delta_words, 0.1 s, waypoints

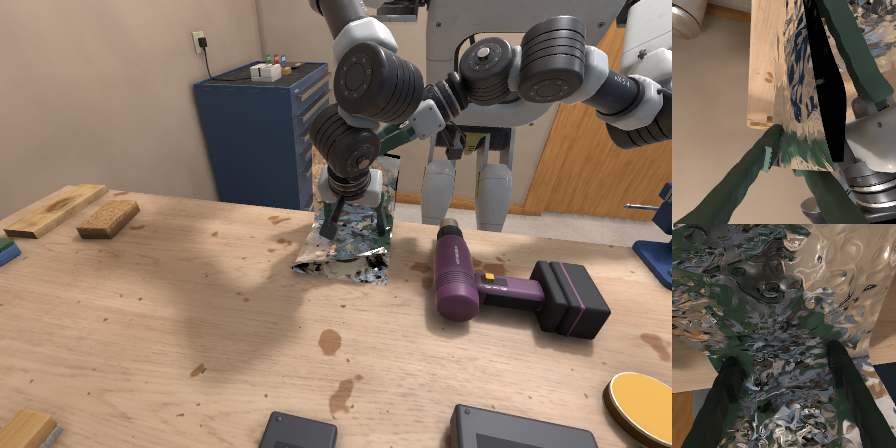R 35 370 547, 10 87 49, -98 0 21, 89. L 28 238 557, -81 58 4, -10 -6 -99, 1. Camera 391, -1 56 83, 100 1 0

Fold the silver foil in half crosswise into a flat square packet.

R down 1 away 1 tipaway 0 close 1 L right 0 tipaway 0 close 1
